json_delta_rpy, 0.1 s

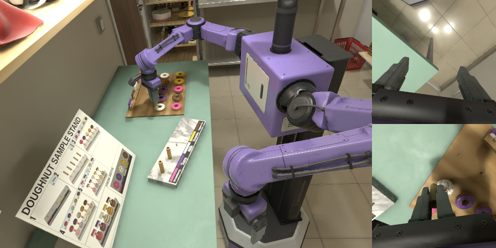R 508 -277 96, 0 -1 -100, 52 -85 0, 15. L 334 440 171, 0 0 -100, -34 94 0, 94. Base. Camera 472 741 780, -7 -76 -65, -98 18 -10

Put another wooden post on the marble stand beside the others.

{"right": {"position": {"x": -5.2, "y": 23.7, "z": 0.3}, "rotation": {"roll": 0.4, "pitch": -0.1, "yaw": 4.6}, "grip": 0.10}}
